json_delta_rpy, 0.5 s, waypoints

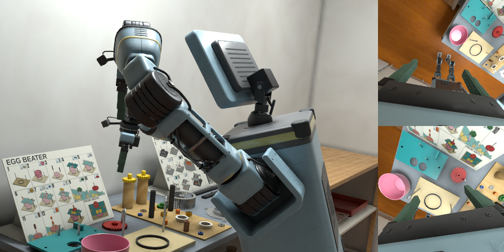R 573 -231 1082, 12 8 -99, 37 -93 -4, 110. L 406 161 1332, 0 0 -100, 0 -100 0, 110. Base. Camera -104 1510 1544, 24 -96 -16, -96 -26 9

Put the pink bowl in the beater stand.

{"right": {"position": {"x": -17.4, "y": 200.6, "z": 14.3}, "rotation": {"roll": -0.8, "pitch": 7.6, "yaw": 27.5}}, "left": {"position": {"x": -0.4, "y": 0.1, "z": 0.0}, "rotation": {"roll": -0.1, "pitch": 0.0, "yaw": 0.0}}, "base": {"forward": 0.0, "left": 0.2, "turn_left": 0.0}}
